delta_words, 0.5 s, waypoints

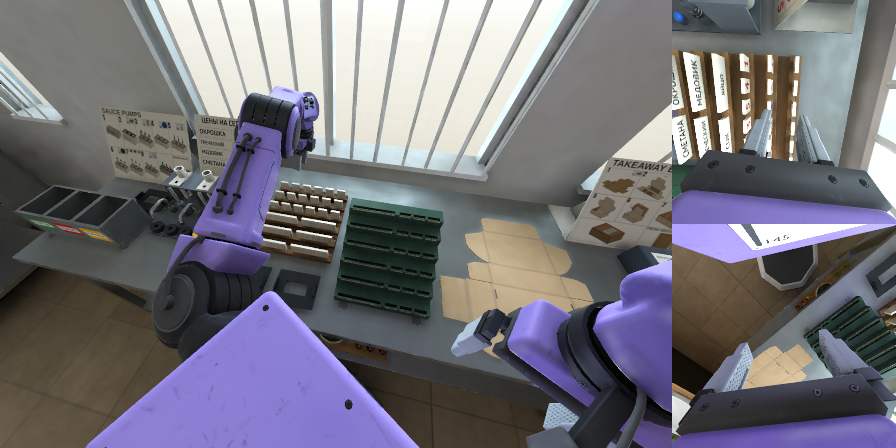R 197 313 24, 0 100 0, -73 0 68, 94. L -136 509 702, -20 98 4, 35 3 94, 37. Base. Head 43 51. Camera 694, 0 78 63, 100 0 0

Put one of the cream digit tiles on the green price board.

R right 0 L left 11 down 18 away 6 tipaway 11 ccw 54 tipright 7 B500500500
